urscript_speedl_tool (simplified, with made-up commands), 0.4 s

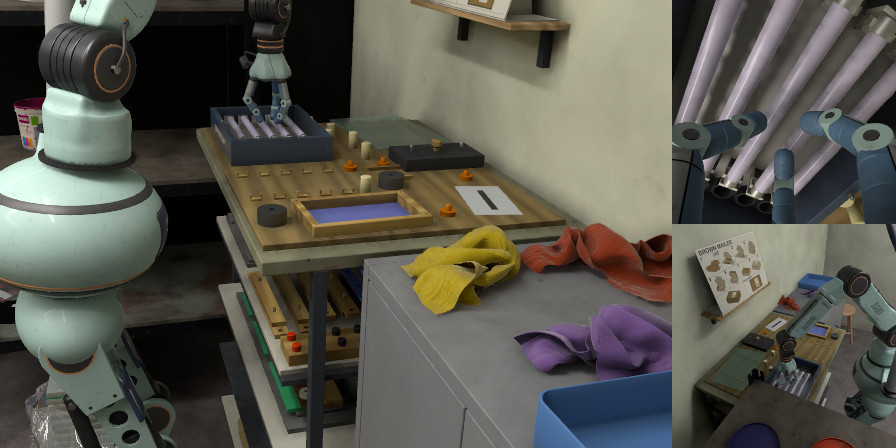R -140 422 1735, 0 100 0, 95 0 30, 31, tips 0 -24 146, 20 12 146, -20 12 146. Base. Camera 495, 1 37 93, 100 -3 0

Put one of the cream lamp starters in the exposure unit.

speedl(in_tool([-0.034, 0.071, -0.045, 0.18, 0.02, -0.58]), a=5)
rq_move(195)
set_thumb([0.000, 0.000, 0.000])
set_index([-0.003, 0.000, -0.001])
set_middle([0.003, -0.003, -0.001])
set_base([0.000, 0.000, 0.000])
